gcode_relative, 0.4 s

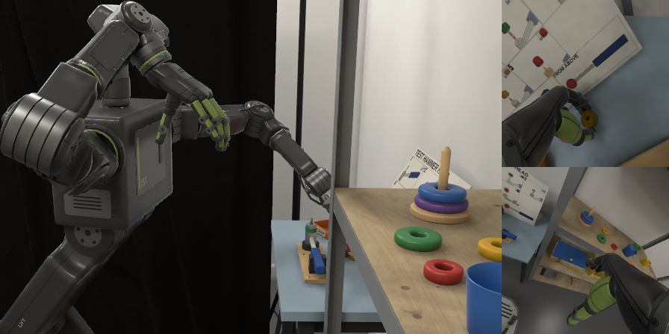R 270 -221 424, 0 0 -100, 100 -1 0, 96, tips 15 -12 123, 21 106 124, 4 106 125, -13 107 122, -28 104 102. L 552 320 15, 0 0 -100, -98 -18 0, 32, tips 15 -21 125, 24 -69 126, 7 -68 125, -10 -40 66, -21 -39 60. Base. Camera 591 -1173 636, -21 94 -25, 98 22 1

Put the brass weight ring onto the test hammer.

T2 G91 G1 X-0.1 Y0.1 Z2.5 A0.0 B0.0 C0.0 S14.1
T2 M100 (thumb) 0.8 -10.7 -2.7
T2 M100 (index) -0.8 4.5 -0.9
T2 M100 (middle) -0.5 4.0 -1.8
T2 M100 (ring) 0.0 -0.2 -1.9
T2 M100 (little) -0.2 0.0 -2.1
